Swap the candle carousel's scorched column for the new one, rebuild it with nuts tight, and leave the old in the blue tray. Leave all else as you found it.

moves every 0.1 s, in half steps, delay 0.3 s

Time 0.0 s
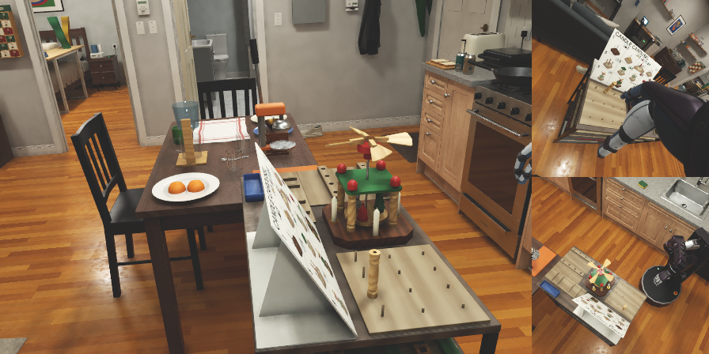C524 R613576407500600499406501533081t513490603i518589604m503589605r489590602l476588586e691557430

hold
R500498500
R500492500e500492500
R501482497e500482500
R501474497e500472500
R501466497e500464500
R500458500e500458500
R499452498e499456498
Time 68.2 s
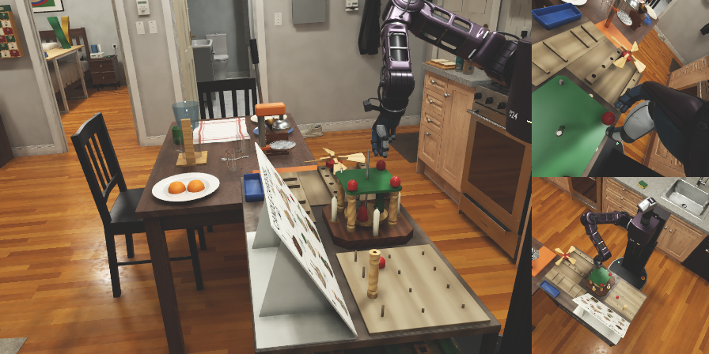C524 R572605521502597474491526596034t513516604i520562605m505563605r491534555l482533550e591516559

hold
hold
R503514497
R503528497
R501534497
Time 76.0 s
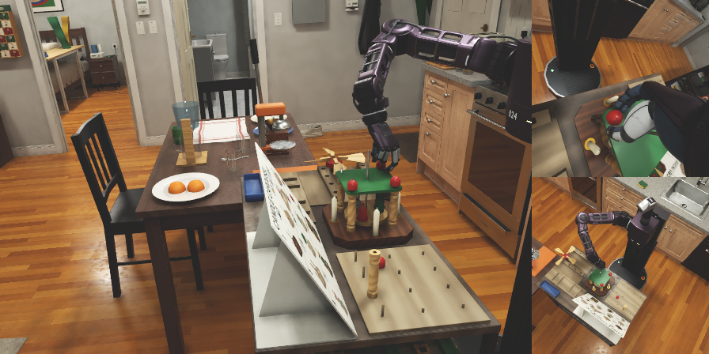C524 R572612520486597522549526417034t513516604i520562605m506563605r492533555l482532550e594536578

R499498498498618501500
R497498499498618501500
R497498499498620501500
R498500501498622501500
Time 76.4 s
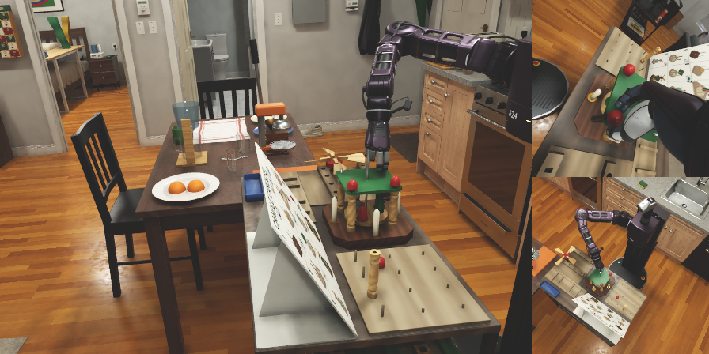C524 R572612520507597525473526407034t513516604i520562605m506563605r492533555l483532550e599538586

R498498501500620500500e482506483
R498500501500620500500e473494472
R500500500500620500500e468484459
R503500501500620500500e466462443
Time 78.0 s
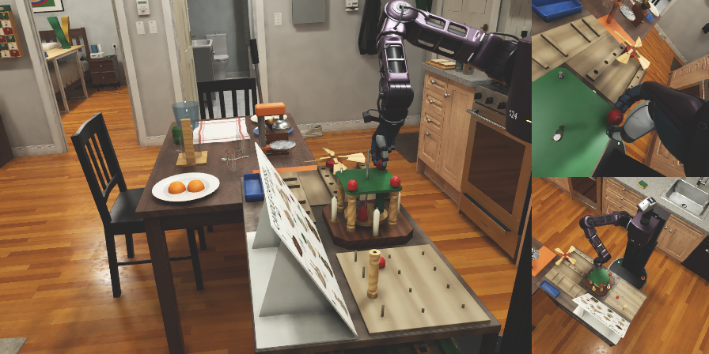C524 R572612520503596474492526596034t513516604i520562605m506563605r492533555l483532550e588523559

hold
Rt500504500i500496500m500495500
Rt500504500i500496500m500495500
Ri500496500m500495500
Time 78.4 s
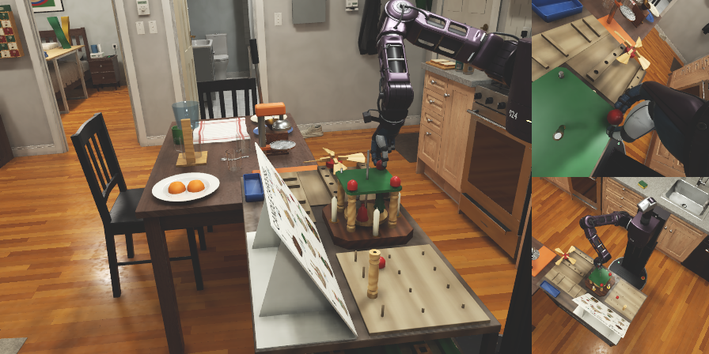C524 R572612520503597474491526596030t513518604i520561605m506560605r492533555l483532550e588522559

Rt500504500i500496500m500499499
Rt500504500m500500499
Rt500503500i499499500m500497499
Rt500505499i499498500m499494499r500501498l500501498
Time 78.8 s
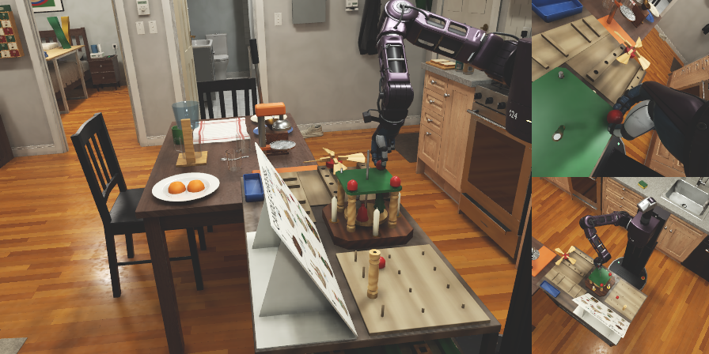C524 R572612520503597474491526596023t513522604i520557605m506557606r492533555l483532550e588522559

Rt500503499i499498499r500500498l500500498
Rt500504499m500495499r500500497l500500498
Ri499497499l500500498
R503500497501488502500t500506498r500500498
R501500497501466502500r500500498l500500498
R498500496500434500500l500501498
R498500494500402500500i500497499r500501498
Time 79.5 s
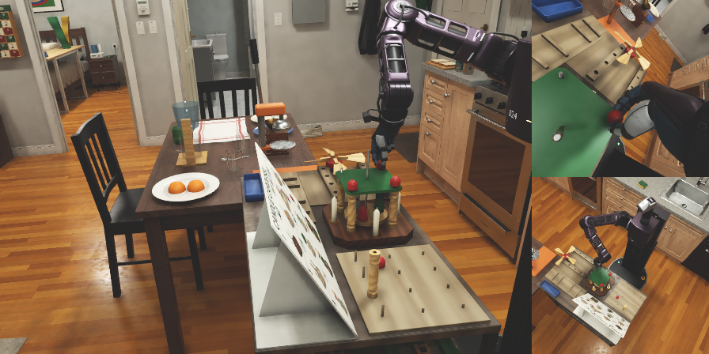C524 R572611521503597474491526596021t513523604i520556605m505556606r492533553l482533548e588522559

R498500494500382500500
R499500492502374499500e521520563
R499500492502374499500e526552585
R501500491500374500500r499501499l500501499e532574595
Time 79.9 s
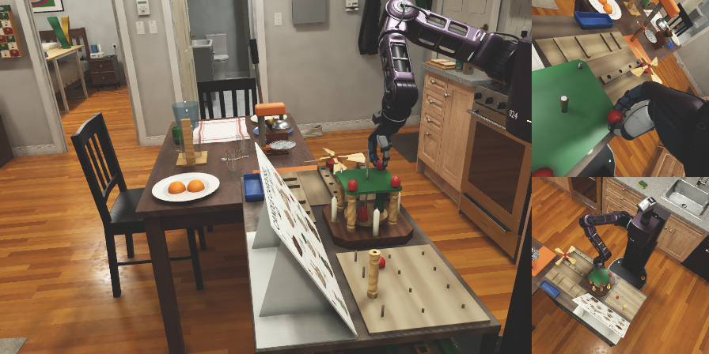C524 R572611521513597477453526584020t513523604i519556605m506556606r492534550l482534545e589522562

R501500493500374500500t500505499m500494498e537576586
R503500492500374500500e536556567
R504502494500376500500
R504502494500376500500
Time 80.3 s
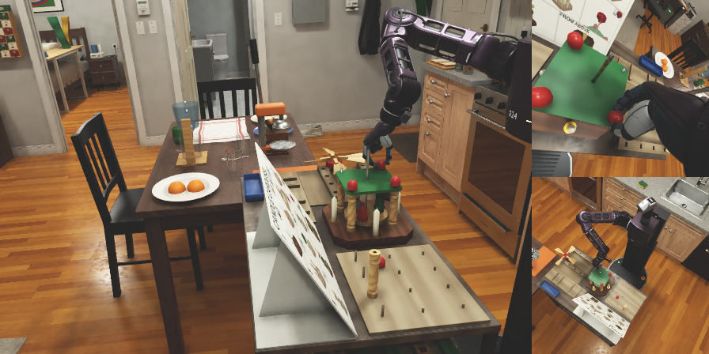C524 R572611520526596496405526516020t512524604i520555605m505556606r492535549l482534545e594530577

R505502496500380500500
R505502496500382500500e502512504
R506502498500384500500
R506502498501380497500
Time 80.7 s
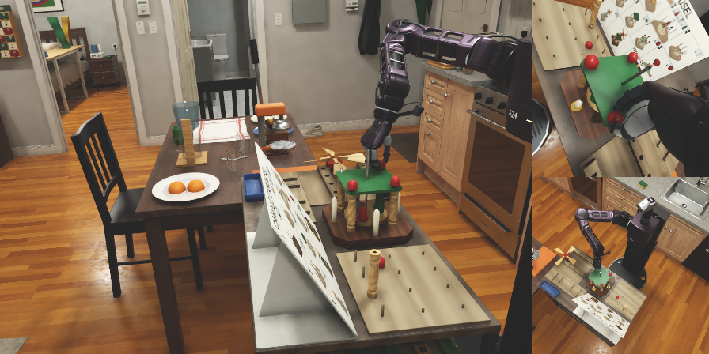C524 R572611520522596515420526446020t513523604i520554605m506555606r491535548l482535544e599536586

R506502498501376497500
R506502500501372497500
R506502500501370497500e472514468
R505502502502372499500e467504457
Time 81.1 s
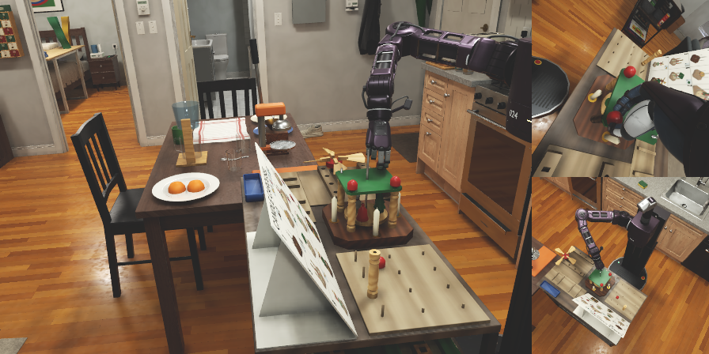C524 R572611520500597526495526404020t513522604i520554604m506555606r491535548l482535544e599539585

R503502503502372499500t497506499i500499500m500497499e467492451
R503502501504374498500e467466440
R501502502504372498500e472450436
R502500504504372498500e478446435
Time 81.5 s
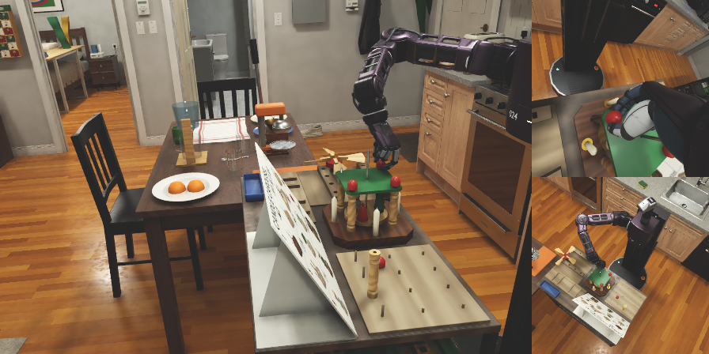C524 R572611520482597519565526428020t514522604i520554604m506554605r491535548l482535544e593542579

R500500504504374498500e486452443
R498500505504372498500e491456452
R498500505502380499500
R497500503503396501500t501505499i500496499e500476478
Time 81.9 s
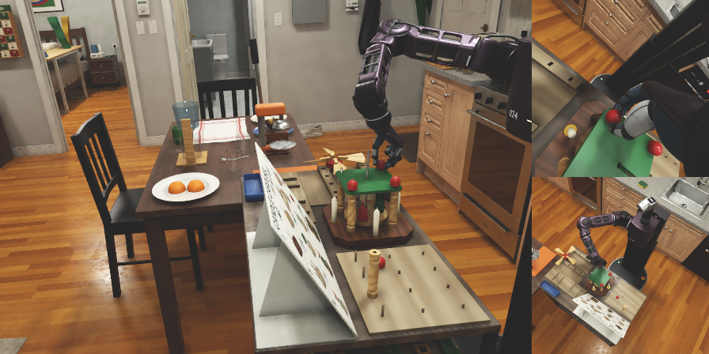C524 R573611520474596498596526505020t512523604i520556605m506554605r491535548l482535544e588534568

R496500502503422501500e502472478
R497500499503458501500
R497500497502486499500
hold
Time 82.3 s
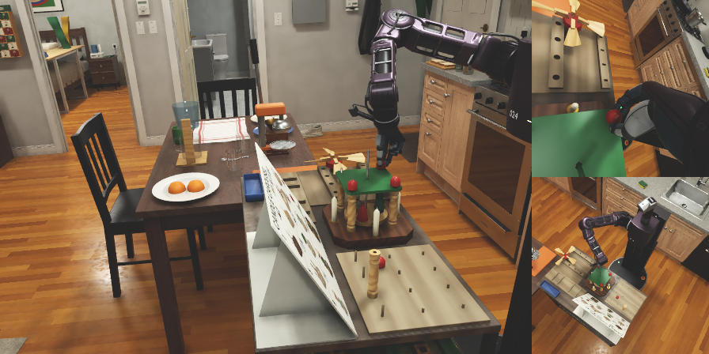C524 R573611520485596478560527576020t511523604i520556605m506554605r491535548l482535544e587527561

Rt502506499
Rt502505499i499497500
R499500498501512502500t501502500i500499500m500499500e500496496
R499500498501528502500t500499500i500501500m500501500
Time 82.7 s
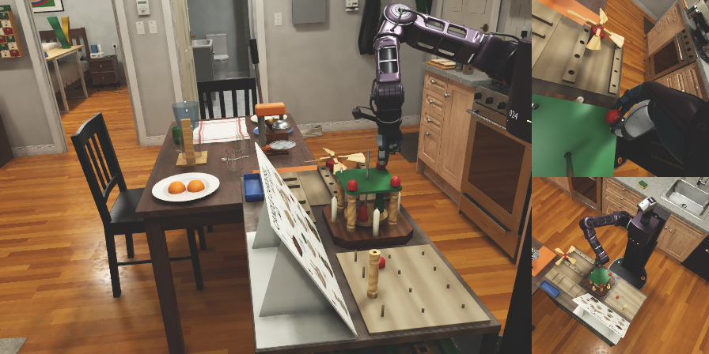C524 R573611520491597476537526589020t511523604i521556605m506555605r491535548l482535544e587525559

R501502497500560500500t500497500i500502500m500503500
R502502495500594500500t500495500i500505500m500505500e499508507
R502500495500614500500t501494500i500506500m500507500r500500502l500499502
R504498494500618500500i500503500r500499504e506504519
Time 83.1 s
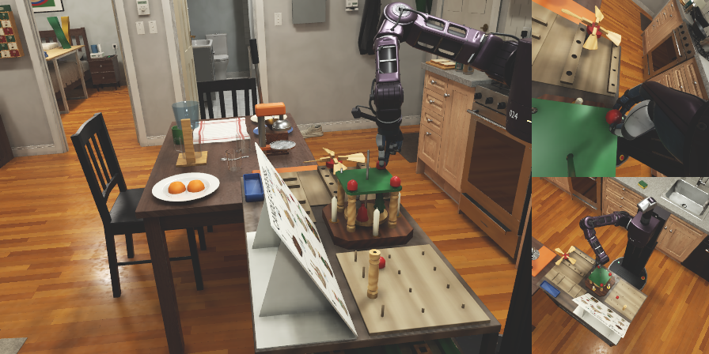C524 R573611520489597476541526587020t511523604i520557605m506555606r491535548l482535544e587524559

R504500494500618500500t502497500m500503500r500499503e510514535
R504498494500618500500l501498503e514528550
R501500493498616501500i499500500r500500502l501499503e517542564
R500500496498618501500e524546570
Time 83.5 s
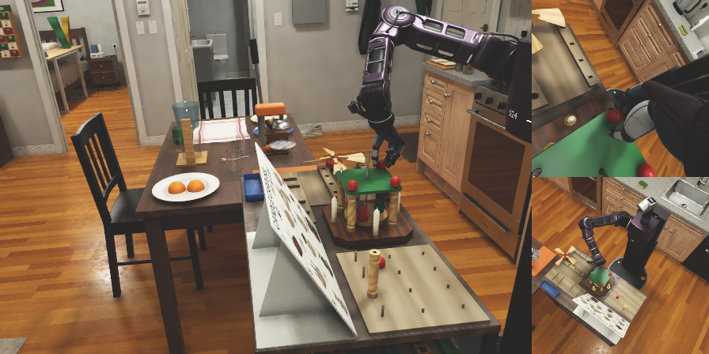C524 R572611520477597488586526545031t511518604i521562605m506561606r491535549l482534545e587526561

R500500496500618500500e526544563
R500498496500618500500r500500502l500500501
R498498494501618502500l500500501e530514546
R498498494498618501500l500500501
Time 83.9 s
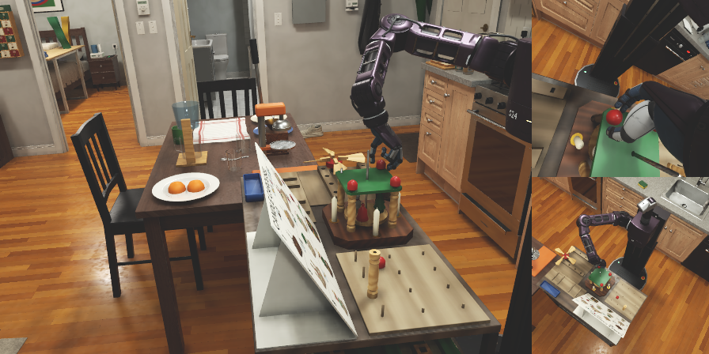C524 R572611520477597511587526458034t513516604i520562605m506563606r491534553l482533548e590533572

R498500496498618501500e532508541
R499498498498620501500e526514533
R499498498498618501500
R497498499498620501500
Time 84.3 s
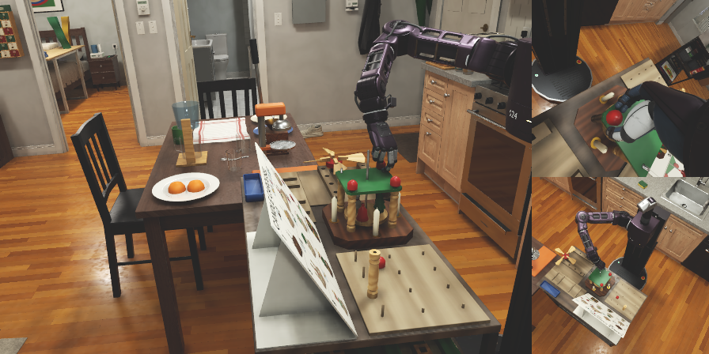C524 R572612520492596525528526408034t513516604i520562605m506563606r491534555l482533550e596537582

R498500501500618500500
R498498501500620500500
R498498501498620501500
R498500501499620503500e478502479
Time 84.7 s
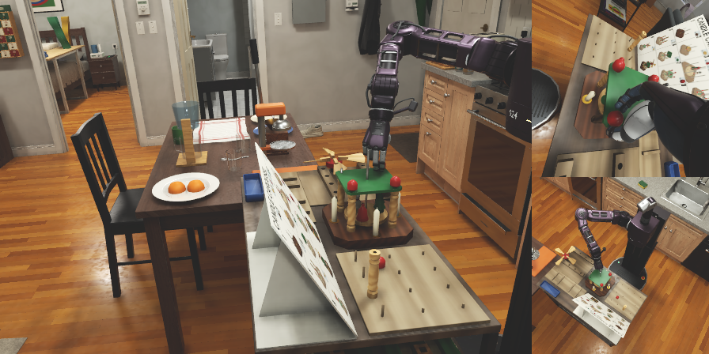C524 R572611520513597522450526417034t513516604i520562605m506563606r491534555l482533550e600538587

R499500503499620503500e472492462
R503500501500620500500e466470447
R503500501499618498500e465444430
R503498501500618500500e468426416
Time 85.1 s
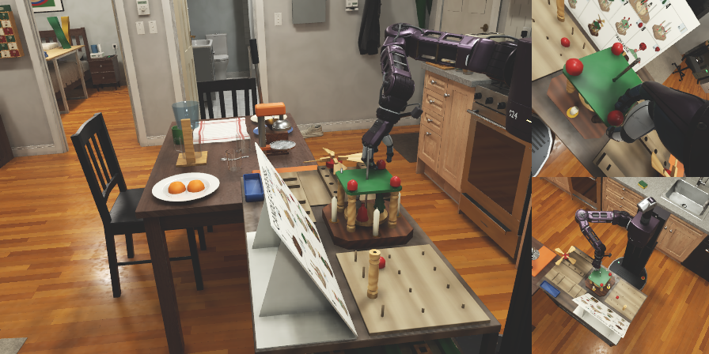C524 R572611520525596508408526471034t513516604i520562605m506563606r491534555l482533550e598539585

R503498503502620499500e474438420
R505498502502620499500e480456430
R507500501500606500500e487466441
R504500500500588500500
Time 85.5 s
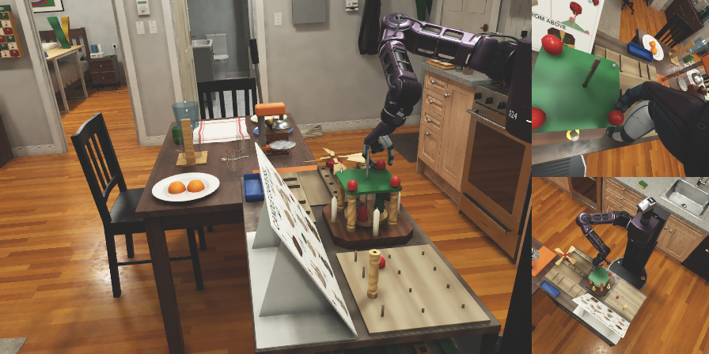C524 R572612520521596484422527556034t513516604i520562605m506563606r491534555l482533550e591530572

R504498498500556500500
R504498498502524499500
hold
R501500497500500500500
